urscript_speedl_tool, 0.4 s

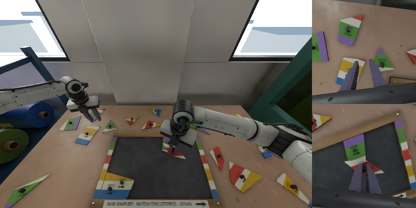R 85 493 225, 0 100 0, 88 0 -47, 12. L -365 489 406, -3 99 11, 96 0 27, 31. Base. Head 0 42. Camera 566, 0 67 74, 100 0 0

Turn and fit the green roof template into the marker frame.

speedl(in_tool([-0.040, 0.017, 0.046, 0.00, 0.01, -0.02]), a=5) # right
rq_move(255) # right
speedl(in_tool([0.207, -0.078, 0.036, -0.01, 0.23, 0.02]), a=5) # left
rq_move(192) # left
set_base([0.000, 0.000, 0.000])
set_head([0.00, 0.00])
